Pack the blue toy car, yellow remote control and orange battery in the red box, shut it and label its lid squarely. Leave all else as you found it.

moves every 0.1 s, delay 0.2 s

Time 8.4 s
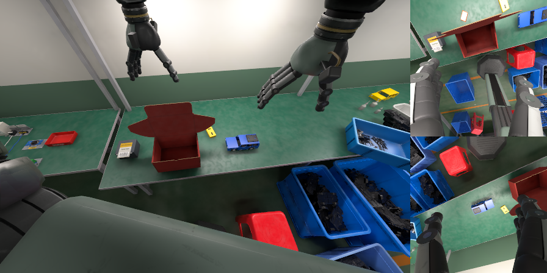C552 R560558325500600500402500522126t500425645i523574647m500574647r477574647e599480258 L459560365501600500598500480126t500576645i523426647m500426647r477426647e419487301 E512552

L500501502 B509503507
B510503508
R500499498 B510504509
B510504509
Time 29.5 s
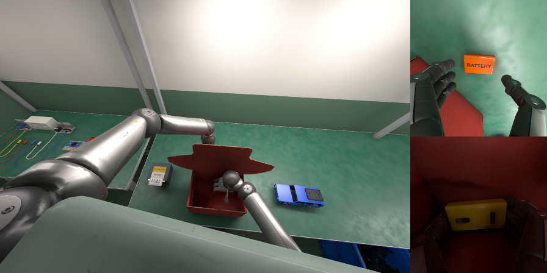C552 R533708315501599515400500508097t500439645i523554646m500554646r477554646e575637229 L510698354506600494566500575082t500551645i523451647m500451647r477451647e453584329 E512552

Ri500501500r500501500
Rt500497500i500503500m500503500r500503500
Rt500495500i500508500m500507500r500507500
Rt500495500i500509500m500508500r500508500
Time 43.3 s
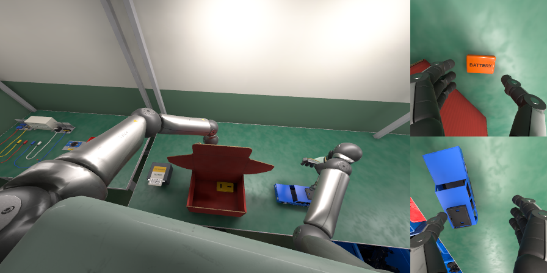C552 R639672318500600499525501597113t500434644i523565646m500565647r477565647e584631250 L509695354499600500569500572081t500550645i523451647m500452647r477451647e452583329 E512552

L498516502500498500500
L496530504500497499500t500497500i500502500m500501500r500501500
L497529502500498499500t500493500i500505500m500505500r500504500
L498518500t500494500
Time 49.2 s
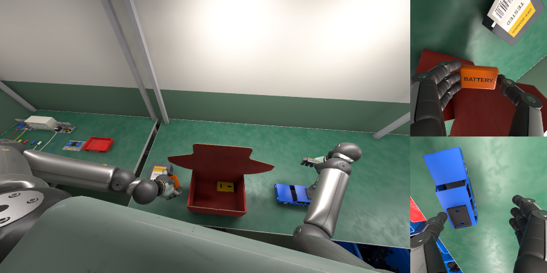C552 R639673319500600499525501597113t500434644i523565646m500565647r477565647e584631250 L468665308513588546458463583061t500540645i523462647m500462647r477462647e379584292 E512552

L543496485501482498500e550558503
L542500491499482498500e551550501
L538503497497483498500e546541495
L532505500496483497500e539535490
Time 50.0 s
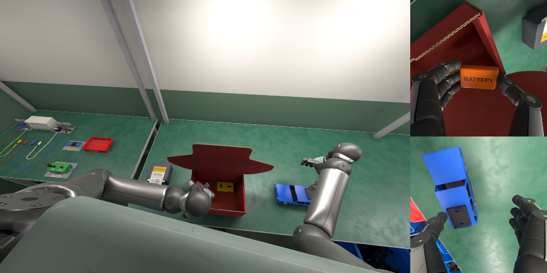C552 R639673319500600500525501597113t500434644i523565646m500565647r477565647e584631250 L499666302497591542420472553061t500540645i523462647m500462647r477462647e414622288 E512552

L511502511493484494500
L509502511493484494500
L508501511494485493500
L506499511494485493500
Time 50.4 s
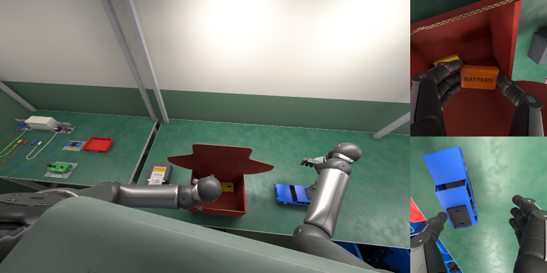C552 R639673319500600499525501597113t500434644i523565646m500565647r477565647e584631250 L505667307496595531407485534061t500540645i523462647m500462647r477462647e421629279 E512552

L504498511494486493500
L502497509495488494500
L501497506497492496500
hold
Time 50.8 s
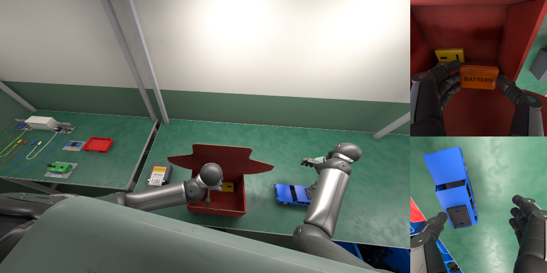C552 R639673319500600500525501597113t500434644i523565646m500565647r477565647e584631250 L508667312500598521401497513061t500540645i523462647m500462647r477462647e427633272 E512552

hold
hold
L499510501499500500500
L500523503497500500500
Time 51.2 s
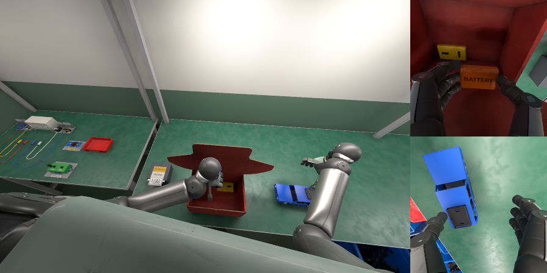C552 R639673319500600500525501597113t500434644i523565646m500565647r477565647e584631250 L508667313501598519400500508061t500540645i523462647m500462647r477462647e428633271 E512552

L500534504496500500500
L499540505497500500500
L496541506498500500500
L493540508499501500500
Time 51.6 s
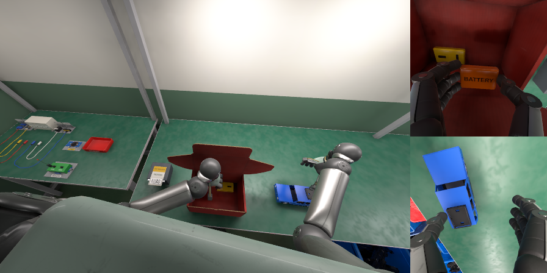C552 R639673319500600500525501597113t500434644i523565646m500565647r477565647e584631250 L508678315501599514400500508061t500540645i523462647m500462647r477462647e433636262 E512552

L492537508
L492535507500500500500
L495529505
L498523503
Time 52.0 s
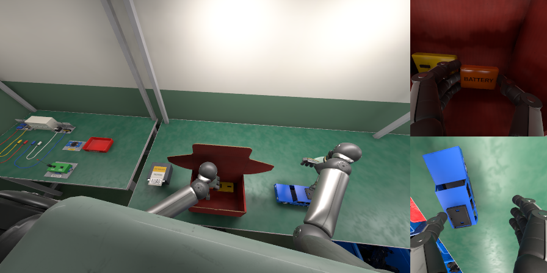C552 R639673319500600500525501597113t500434644i523565646m500565647r477565647e584631250 L506696319501599512400500509061t500540645i523462647m500462647r477462647e440638251 E512552

L500515502
L500509502t500488498i500507499m500508499r500507499
L499504501t500496500i500502500m500503500r500502500
L499501499t500501500i500499500m500499500r500499500
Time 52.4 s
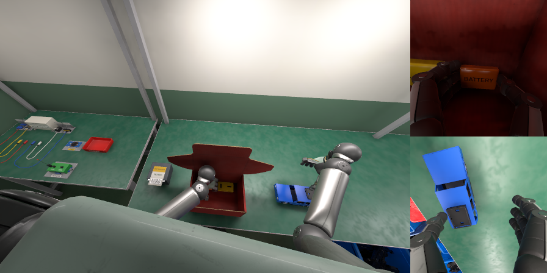C552 R639673319500600500525501597113t500434644i523565646m500565647r477565647e584631250 L505705320501599512400500509061t500540645i523462647m500462647r477462647e444638249 E512552

L499499499
Li500499500m500499500r500499500
Lt500501500i500499500m500499500r500499500
Lt500503500i500497500m500497500r500497500
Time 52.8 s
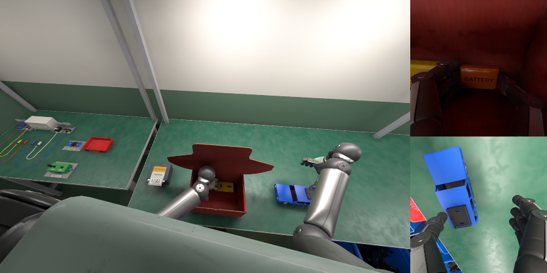C552 R639673319500600500525501597113t500434644i523565646m500565647r477565647e584631250 L505706320501599512400500509064t500542645i523460647m500460647r477460647e444638248 E512552

Lt500504500i500496500m500496500r500496500
hold
Lt500502500
hold
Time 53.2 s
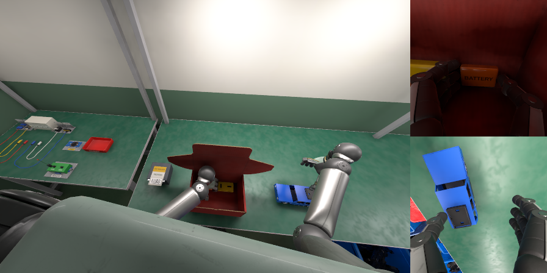C552 R639673319500600500525501597113t500434644i523565646m500565647r477565647e584631250 L505706320501599512400500509070t500545645i523457647m500457647r477457647e444638248 E512552

hold
L499486497
L499470495
L499457493
L500450491501500500500e477496527
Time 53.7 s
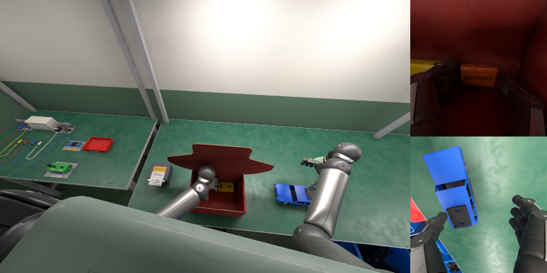C552 R639673319500600499525501597113t500434644i523565646m500565647r477565647e584631250 L505702320501599512400500509072t500546645i523456647m500456647r477456647e440638250 E512552

L502447489502500500500e476493534
L502448488503500499500t500498500i500502500m500501500r500502500e479491536
L503453488504498498500t500495500i500505500m500505500r500505500e482491532
L504461487505496497500t500491500i500509500m500508500r500508500
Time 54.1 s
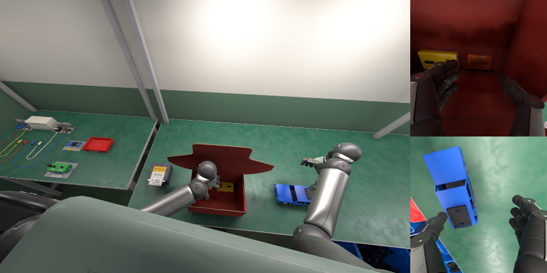C552 R639673319500600499525501597113t500434644i523565646m500565647r477565647e584631250 L506681316501599515400500509072t500546645i523456647m500456647r477456647e429635264 E512552

L504476486507494494500t500489500i500511500m500511500r500510500
L504488485509492490500t500488500i500511500m500512500r500511500
L503496484508491487500t500488500i500511500m500512500r500512500
L502499484506492485500t500498500i500501500m500501500r500501500
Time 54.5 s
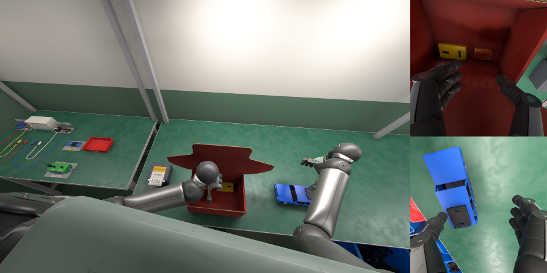C552 R639673319500600499525501597113t500434644i523565646m500565647r477565647e584631250 L508667310507597525400507502054t500537645i523466647m500465647r477465647e420631273 E512552

L501501484505494483500t500494499i500503499m500503499r500503499
L500501486505495482500t500498500i500502500m500502500r500502500
L499500488505495482500t500495500i500505500m500505500r500505500
L497499490504494483500t500496500i500504500m500505500r500505500
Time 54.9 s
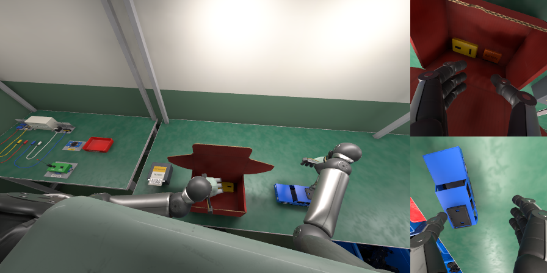C552 R639673319500600499525501597113t500434644i523565646m500565647r477565647e584631250 L510667304526590536405530494040t500530645i523472646m500472647r477471647e408626269 E512552

L494498492503494483500t500495499i500502500m500502500r500502500
L492495495501495482500t500489497i500505499m500505499r500505499e466481463
L490493498498496482500t500499500i500501500m500501500r500501500e463473486
L487491499495497483500t500496499i500503499m500503499r500504499
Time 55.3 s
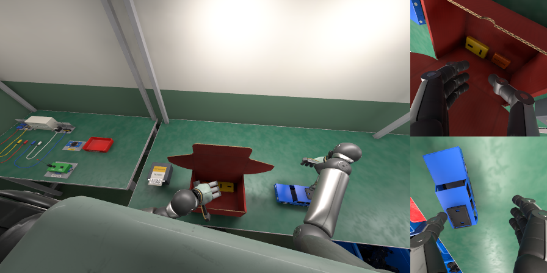C552 R639673319500600500525501597113t500434644i523565646m500565647r477565647e584631251 L509666301544579543416554488031t500525645i523476646m500476647r477476647e395622252 E512552

L484487502493499484500t500504501i500499500m500499500r500499500
L480484504490500485500t500503501
L477480505488501486500i500499501
L474478506486502487500
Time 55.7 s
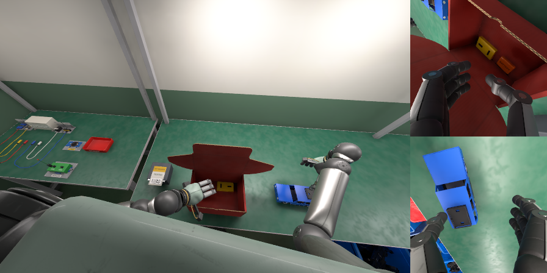C552 R639673319500600499525501597113t500434644i523565646m500565647r477565647e584631251 L503661301561569538433571480026t500522644i523478646m500478646r477478646e379605258 E512552

L472475508485502488500
L472472509485502489500
L471468511484502490500
L472467512483502491500
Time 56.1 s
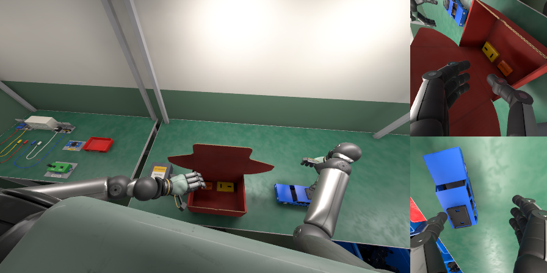C552 R639673319500600499525501597113t500434644i523565646m500565647r477565647e585631250 L492651304574563523446577466029t500524645i523477647m500477646r477477646e367579268 E512552

L474466514483502491500
L476465517483501491500
L479467520483500493500
L483468523483499494500
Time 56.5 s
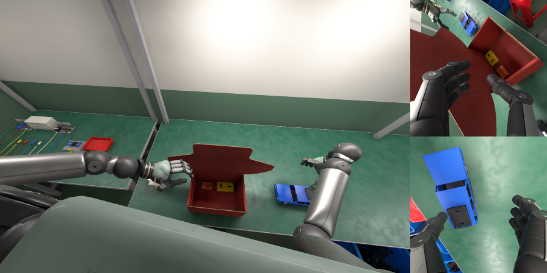C552 R639673319500600499525501597113t500434644i523565646m500565647r477565647e585631250 L480637309583556505454572448029t500524645i523477647m500477646r477477646e363555272 E512552

L488470527483498494500
L493473530482497495500
L498476533482497496500
L502479536482496497500
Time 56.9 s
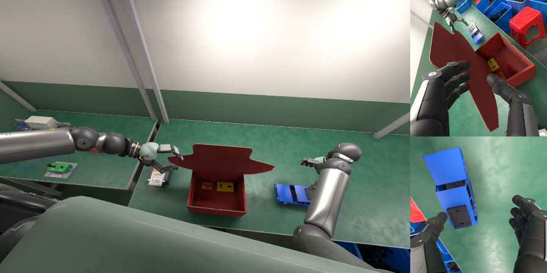C552 R639673319500600500525501597113t500434644i523565646m500565647r477565647e585631250 L473623320587548494462560430029t500524645i523477647m500477646r477477646e363553273 E512552

L507482538483495498500
L511483539483495498500
L515484541482495498500
L518486541482495499500
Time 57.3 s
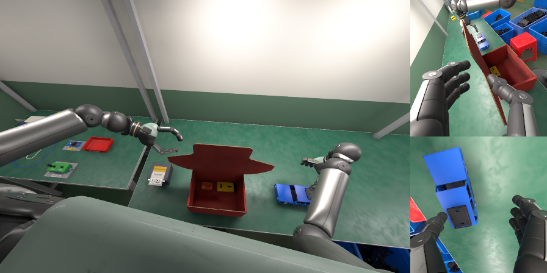C552 R639672319500600499525501597113t500434644i523565646m500565647r477565647e585631250 L474614336590542488470540414029t500524645i523477647m500477646r477477646e370575281 E512552

L521488541482496500500
L522489539483496500500
L521490534486496501500
L517492525489497502500e525494530
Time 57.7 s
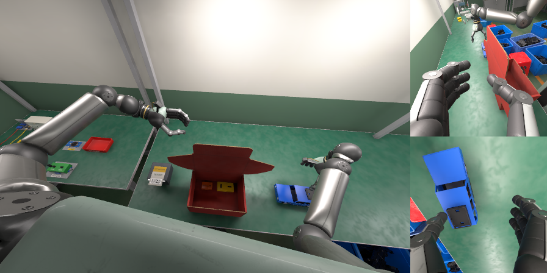C552 R639673319500600499525501597113t500434644i523565646m500565647r477565647e585631250 L482608355592535483476515404029t500524645i523477647m500477646r477477646e385585300 E512552

L509495512e513493517
L503497503499499500500e504496506
hold
L499499498
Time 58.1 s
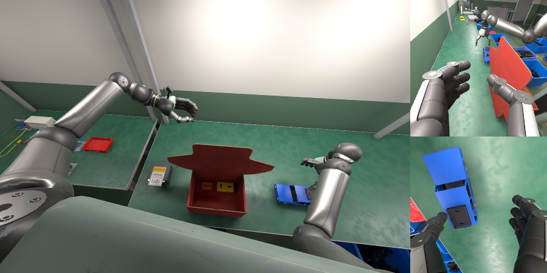C552 R639673318500600499525501597113t500434644i523565646m500565647r477565647e584631249 L488605364592534481479502402029t500524645i523477647m500477646r477477646e391583307 E512552

B499500501
B492497505
B478491512
B463485520
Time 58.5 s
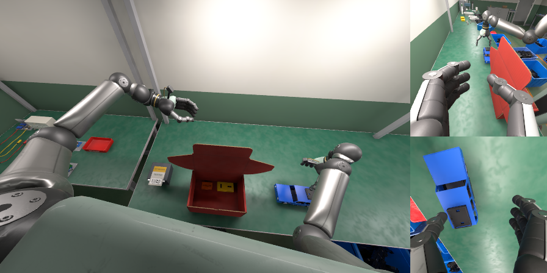C552 R639673318500600499525501597113t500434644i523565646m500565647r477565647e584631249 L488606364592534481480502402029t500524645i523477647m500477646r477477646e391583306 E512552

B454482526
B451480527
B455481525
B465485520
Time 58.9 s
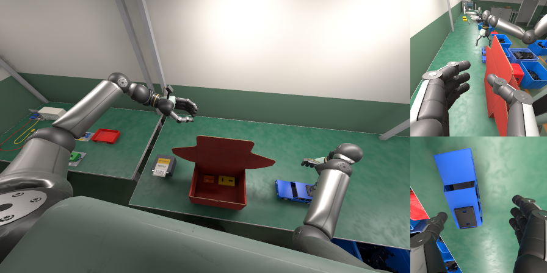C552 R639672317500600500525500597113t500434644i523565646m500565647r477565647e584632247 L487605363592534482480502402029t500524645i523477647m500477646r477477646e390583302 E512552

B479492513
hold
hold
hold
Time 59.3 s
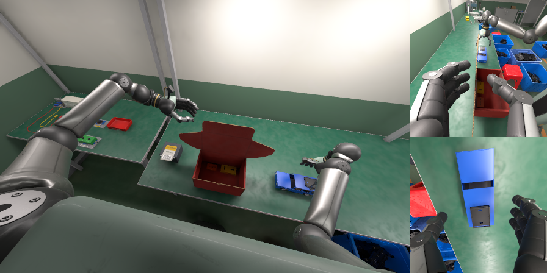C551 R639673320500600500525500597113t500434644i523565646m500565647r477565647e584631253 L488605365592534482480502402029t500524645i523477647m500477646r477477646e391583310 E512552

hold
hold
hold
hold
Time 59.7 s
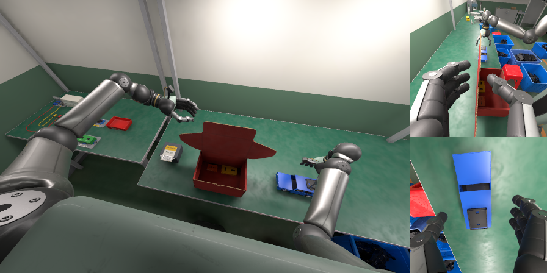C552 R639673318500600499525501597113t500434644i523565646m500565647r477565647e584631248 L488606364592534481480502402029t500524645i523477647m500477646r477477646e391583306 E512552

hold
hold
hold
R499508505500499500500
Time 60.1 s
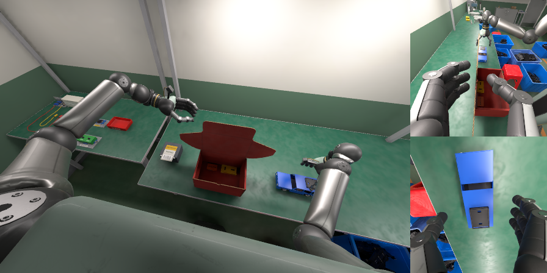C552 R639673319500600499525501597113t500434644i523565646m500565647r477565647e584631250 L488605364592534482480502402029t500524645i523477647m500477646r477477646e391583307 E512552

R498516510501498500500
R499513508
hold
R500499500
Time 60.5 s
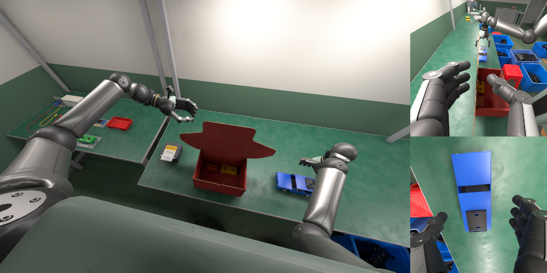C552 R639677322499600500524500597113t500434644i523565646m500565647r477565647e584631252 L488605364592534482480502402029t500524645i523477647m500477646r477477646e391583307 E512552

hold
hold
hold
R501500499
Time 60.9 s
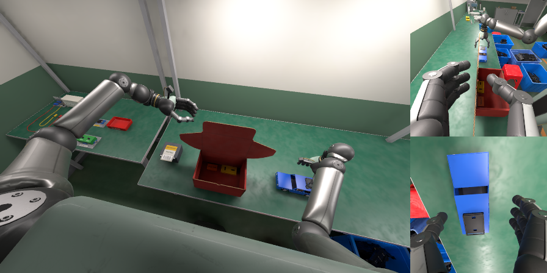C552 R639678322500600500524500597113t500434644i523565646m500565647r477565647e584631252 L488605364592534482480502402029t500524645i523477647m500477646r477477646e391583307 E512552

hold
R501499498
hold
hold
hold
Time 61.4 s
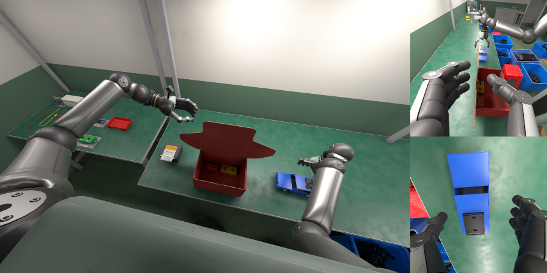C552 R639678322500600500524500597113t500434644i523565646m500565647r477565647e584631251 L488605364592534482480502402029t500524645i523477647m500477646r477477646e391583307 E512552

R500506495
R500514491500501499500
R500522489
R500527491
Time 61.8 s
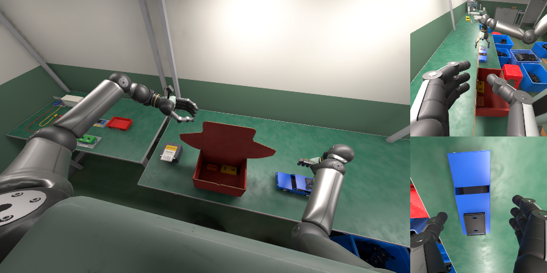C552 R639681320500600500524500597113t500434644i523565646m500565647r477565647e583632250 L488605364592534482480502402029t500524645i523477647m500477646r477477646e391583307 E512552

R500532495
R500533498
R500529500500500500500
R500524500t500503500i500498500m500498500r500498500
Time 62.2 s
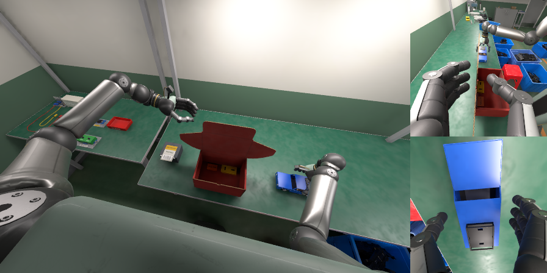C552 R639694318500600500525500597113t500434644i523565646m500565647r477565647e581632249 L488605364592534482480502402029t500524645i523477647m500477646r477477646e391583307 E512552

R500515499t500506500i500494500m500495500r500495500
R500508498m500495500
R500504499i500494500m500495500r500495500
Ri500494500m500495500r500495500
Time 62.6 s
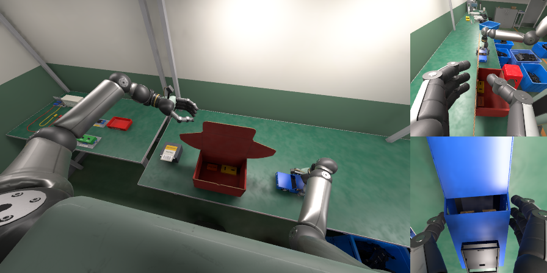C552 R639702318500600500525500597105t500438644i523560646m500561647r477561647e581632249 L488605364592534482480502402029t500524645i523477647m500477646r477477646e391583307 E512552

Rt500502500i500494500m500495500r500495500
Rt500503500i500494500m500495500r500495500
Rt500503500i500494500m500495500r500495500
Rt500504500i500499500m500495500r500495500
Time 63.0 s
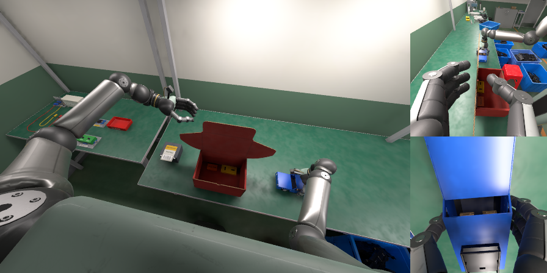C552 R639702318500600500525500597097t500441645i523554646m500555646r477555647e581632249 L488605364592534482480502402029t500524645i523477647m500477646r477477646e391583307 E512552

Rt500499500m500495500r500495500
Rt500501500i500498500m500499500r500499500
Rt500510502i500493501m500496501r500496501
Rt500521501i500489501m500492501r500492501
R500498499t500526500i500487500m500488500r500488500
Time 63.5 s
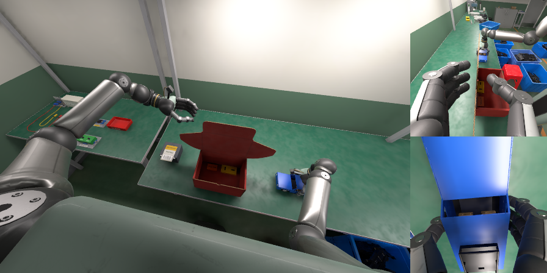C552 R639702318500600500525500597094t500441644i523552646m500552646r477552646e581632249 L488605364592534482480502402029t500524645i523477647m500477646r477477646e391583307 E512552

R500491499i500487500m500488500r500488500
R499481499t500525499i500485500m500486500r500486500
R492470499501500500500
R483464499502500500500
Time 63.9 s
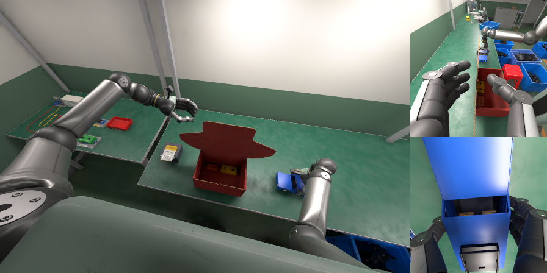C552 R639700318500600500525500597090t500443645i523551647m500552647r477552647e581632249 L488605364592534482480502402029t500524645i523477647m500477646r477477646e391583307 E512552

R473461500503500499500
R465463501503500499500
R460466500503499500500
R458468500504499500500
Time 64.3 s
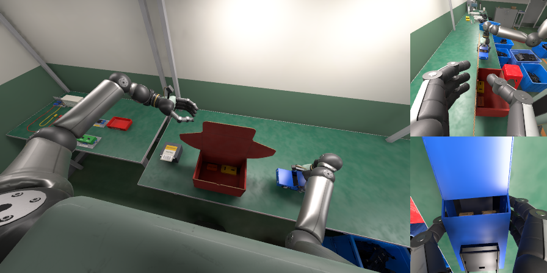C552 R630685318501600503525496597090t500444645i523551647m500552647r477552647e575635243 L488605364592534482480502402029t500524645i523477647m500477646r477477646e391583307 E512552

R457470500504499500500
R458471500504499500500
R457472500504499500500
R455473501504499501500
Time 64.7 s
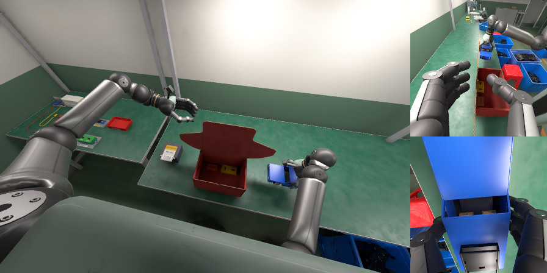C552 R612671319502600509523491597090t500444645i523551647m500552647r477552647e569637236 L488605364592534481480502402029t500524645i523477647m500477646r477477646e391583307 E512552

R454477503503499501500
R453480504503499500500
R453485506503499500500
R451489508503499501500
